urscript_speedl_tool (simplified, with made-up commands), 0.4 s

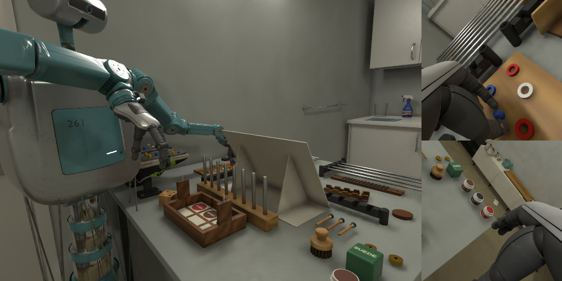R -153 142 555, 0 100 0, 79 0 -62, 96, tips 15 -12 123, 21 106 124, 4 106 125. L 124 388 1380, 0 100 0, -87 0 -50, 12, tips 15 -28 125, 15 -65 125, 7 -44 74. Base. Camera 416, -1 18 98, 100 4 0

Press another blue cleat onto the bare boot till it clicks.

right: speedl(in_tool([0.000, 0.000, 0.000, 0.00, 0.00, 0.00]), a=5)
right: rq_move(0)
right: set_thumb([0.000, 0.000, 0.000])
right: set_index([0.000, 0.000, 0.000])
right: set_middle([0.000, 0.000, 0.000])
left: speedl(in_tool([0.000, 0.000, 0.000, 0.00, 0.00, 0.00]), a=5)
left: rq_move(255)
left: set_thumb([0.000, -0.016, 0.002])
left: set_index([0.002, 0.019, 0.002])
left: set_middle([0.000, 0.000, 0.000])
set_base([0.000, 0.000, 0.000])
